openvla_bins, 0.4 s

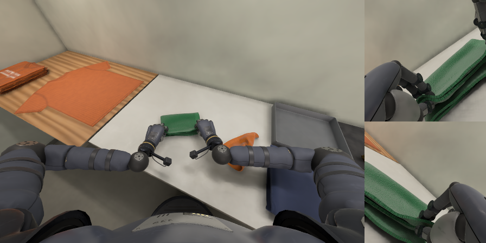R 80 34 648, -17 4 98, -21 -98 1, 0, tips 16 37 124, 21 50 126, 8 52 126, -12 47 121, -27 49 110. L -91 57 636, 17 4 98, -20 98 -1, 0, tips 16 -42 123, 23 -57 125, 4 -57 126, -13 -51 122, -28 -53 109. Base. Head 0 52. Camera 568, 0 -62 -78

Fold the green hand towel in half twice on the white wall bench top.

127 125 129 128 128 128 22 125 100 140 129 152 135 127 144 132 128 138 129 128 138 128 129 125 129 128 128 128 32 125 159 141 128 111 133 127 116 131 128 119 128 128 121 128 128 128 128 128 128
